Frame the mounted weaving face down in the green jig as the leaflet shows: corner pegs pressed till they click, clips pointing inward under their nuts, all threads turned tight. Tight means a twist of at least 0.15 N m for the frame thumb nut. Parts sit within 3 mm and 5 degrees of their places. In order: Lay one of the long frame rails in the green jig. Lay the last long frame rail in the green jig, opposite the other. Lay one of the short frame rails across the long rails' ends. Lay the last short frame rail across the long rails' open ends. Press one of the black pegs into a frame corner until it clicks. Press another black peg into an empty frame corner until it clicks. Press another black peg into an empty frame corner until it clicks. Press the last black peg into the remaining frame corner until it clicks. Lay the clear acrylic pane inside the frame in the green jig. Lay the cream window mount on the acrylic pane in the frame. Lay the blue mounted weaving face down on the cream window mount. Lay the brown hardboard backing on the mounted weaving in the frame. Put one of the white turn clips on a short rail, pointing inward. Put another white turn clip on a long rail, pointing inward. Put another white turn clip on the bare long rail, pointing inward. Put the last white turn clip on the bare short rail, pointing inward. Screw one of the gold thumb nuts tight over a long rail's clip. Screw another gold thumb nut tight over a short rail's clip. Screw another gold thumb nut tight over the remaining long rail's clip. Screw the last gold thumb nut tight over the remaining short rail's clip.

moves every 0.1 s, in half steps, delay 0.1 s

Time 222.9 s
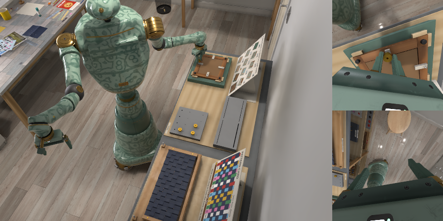C552 R349785413501600500403501476110e364757478 L535860641500600501577499564024e463803626

L500506500
L500506500
L500508500
L500508500
L500506500
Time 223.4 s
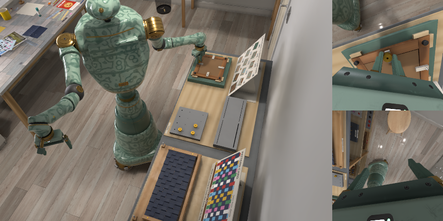C552 R349785413501600500403501476110e364757478 L535862641500600501577499564024e464804625

hold
hold
L500502500500546500500
L500502500500594500500
L500502500499614501500e499482524
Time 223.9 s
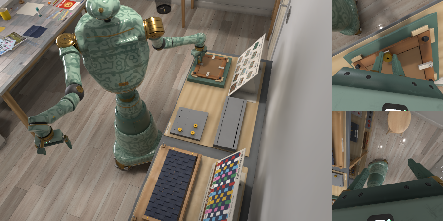C552 R349785413501600500403501476110e364757478 L535862641501600501593499536024e463802628

L500502500499616501500
L500502500499616501500
L500502500500614500500
L500502500500616500500e501484518
L500502500500614503500
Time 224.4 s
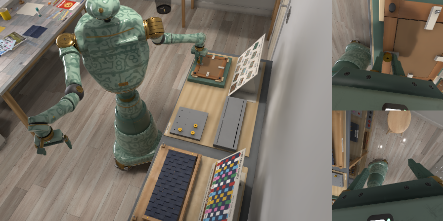C552 R349785413501600500403501476110e364757478 L535862641501600501578499437024e463797634

L500502500501614501500
L500502500500614500500e503484517
L500502500499616501500
L499500501501614501500
L499500501501614501500e504484513
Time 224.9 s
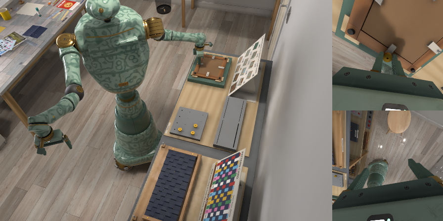C552 R349785413501600500403501476110e364757478 L535862640501600500484501401024e464792639

L499500501501614501500
L499500501500616500500
L500500503500614500500e504486513
L501500501500614500500
L501500501500614500500
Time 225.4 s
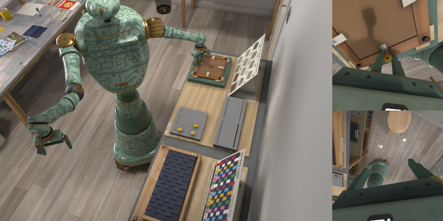C552 R349785413501600500403501476110e364757478 L535862640501600500407501464024e465788642

L500500500500616500500e506488508
L500502500500616500500e497508494
L500502500500614500500e497512492
L500502500500616500500
L501502501500614500500e501494504
